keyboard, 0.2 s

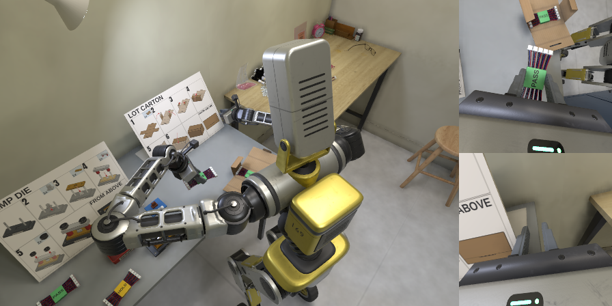R -63 944 1150, -68 41 61, 67 0 74, 26. L -122 840 654, 44 86 25, 50 0 -87, 39. Base. Camera 991, -1 74 68, 100 1 0

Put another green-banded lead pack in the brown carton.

R> a1 f1 L> x12
